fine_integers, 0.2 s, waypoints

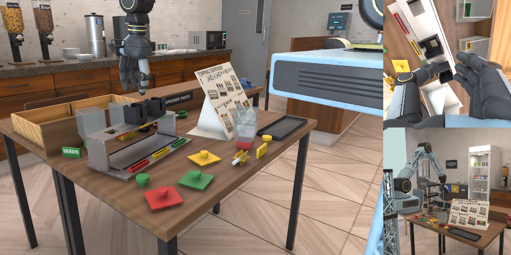R 713 265 231, 10 2 -100, 100 -2 10, 38, tips 0 -32 176, 30 29 178, 0 29 178, -30 29 178. Base. Camera -181 686 409, 76 -56 -33, -59 -81 -1
71282,26534,23074,22043,21551,1256,3805,0,-3232,17601,3034,2865,17816,0,2904,17822,-3034,2912,17834,0,0,0

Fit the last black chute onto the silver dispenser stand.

75553,23298,23204,24282,18532,1876,3150,0,-2582,17500,3034,2523,17813,0,2561,17819,-3034,2520,17831,-2,0,1
